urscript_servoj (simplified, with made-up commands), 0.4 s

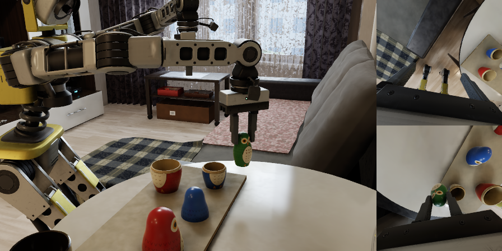R joints 100 27 -110 41 -72 87 83, 607 -294 156, 0 0 -100, -94 -33 0, 34. L joints 106 15 -85 77 -77 103 -116, 472 40 277, 0 0 -100, 0 -100 0, 110. Torso joints 331. Base. Camera 490 -1098 458, -2 95 -31, 100 1 -3
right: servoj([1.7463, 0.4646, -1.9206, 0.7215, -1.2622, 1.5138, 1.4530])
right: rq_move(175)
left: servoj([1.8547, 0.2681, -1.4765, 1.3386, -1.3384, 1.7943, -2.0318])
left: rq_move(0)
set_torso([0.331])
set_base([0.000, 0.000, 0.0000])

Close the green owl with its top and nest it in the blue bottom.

right: servoj([1.8752, 0.6520, -2.0049, 1.1935, -1.2534, 1.4402, 1.9091])
right: rq_move(255)
left: servoj([1.8559, 0.2675, -1.4759, 1.3359, -1.3377, 1.7959, -2.0334])
set_torso([0.330])
set_base([0.000, 0.000, 0.0002])
